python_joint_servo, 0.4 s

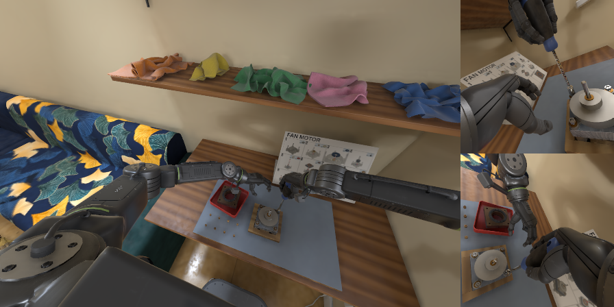R joints 89 42 -111 114 57 -45 48, 479 -73 244, -7 -2 -100, 77 64 -7, 21, tips 13 22 104, 21 56 106, 5 56 105, -9 36 47, -18 35 43. L joints 52 33 -83 79 118 -23 -50, 518 13 141, -4 -43 -90, -51 79 -35, 49, tips 13 -8 104, 20 -70 106, 5 -70 105, -8 -34 55, -18 -33 50. Torso joints 840. Base. Camera 130 27 752, 66 23 -71, 33 -94 0
right.servo_j([1.560, 0.732, -1.932, 1.986, 0.987, -0.777, 0.830])
right.gripper.move(0.021)
right.move_thumb(0.013, 0.022, 0.104)
right.move_index(0.021, 0.056, 0.106)
right.move_middle(0.005, 0.056, 0.105)
right.move_ring(-0.009, 0.036, 0.047)
right.move_little(-0.018, 0.035, 0.043)
left.servo_j([0.909, 0.584, -1.449, 1.378, 2.062, -0.408, -0.874])
left.gripper.move(0.049)
left.move_thumb(0.013, -0.008, 0.104)
left.move_index(0.020, -0.070, 0.106)
left.move_middle(0.005, -0.070, 0.105)
left.move_ring(-0.008, -0.034, 0.055)
left.move_little(-0.018, -0.033, 0.050)
torso.move(0.840)
base.move(0.000, 0.000, 0.000)

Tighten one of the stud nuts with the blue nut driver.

right.servo_j([1.481, 0.713, -1.834, 2.053, 0.771, -1.045, 1.274])
right.gripper.move(0.007)
right.move_thumb(0.015, 0.031, 0.102)
right.move_index(0.019, 0.045, 0.103)
right.move_middle(0.006, 0.052, 0.104)
right.move_ring(-0.008, 0.036, 0.047)
left.servo_j([0.915, 0.588, -1.455, 1.385, 2.059, -0.405, -0.865])
left.gripper.move(0.050)
left.move_thumb(0.013, -0.009, 0.105)
torso.move(0.839)
